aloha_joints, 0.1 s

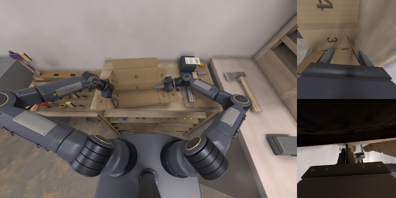R joints 46 84 60 82 -19 49 86, 532 -50 30, 1 94 -35, -100 1 1, 7. L joints 61 51 63 110 117 -46 -56, 459 237 41, 19 -35 -92, 98 9 17, 79. Torso joints 575. Base. Head 1 60. Camera 39 2 692, 50 1 -86, 2 -100 0
[1.071, 0.896, 1.094, 1.926, 2.043, -0.809, -0.973, 0.71, 0.804, 1.458, 1.050, 1.423, -0.329, 0.858, 1.496, 0.06, 0.575, 0.000, 0.000, 0.000, 0.016, 1.043]

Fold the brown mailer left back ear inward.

[0.897, 0.854, 1.008, 1.945, 1.948, -0.841, -0.820, 0.77, 0.791, 1.469, 1.048, 1.446, -0.333, 0.816, 1.497, 0.00, 0.575, 0.000, 0.000, 0.000, 0.016, 1.043]
